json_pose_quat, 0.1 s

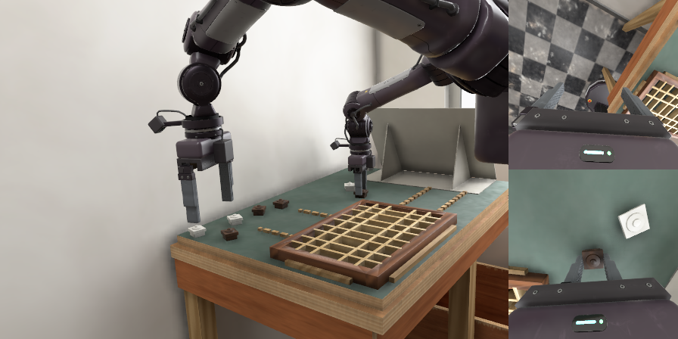R 619 -393 51, 0 0 -100, 21 -98 0, 37. L 477 373 236, 0 0 -100, 31 -95 0, 110. Base. Camera -97 867 462, 67 -71 -22, -74 -67 -8
{"right": {"position": [0.619, -0.393, 0.051], "rotation": [0.000, -0.995, -0.105, -0.001], "gripper": 0.037}, "left": {"position": [0.477, 0.373, 0.236], "rotation": [0.000, 0.987, 0.158, -0.002], "gripper": 0.110}, "base": [0.000, 0.000, 0.000]}

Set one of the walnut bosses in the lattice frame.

{"right": {"rotation": [0.000, -0.994, -0.107, -0.001], "gripper": 0.027}, "left": {"rotation": [0.001, 0.987, 0.158, -0.002]}}
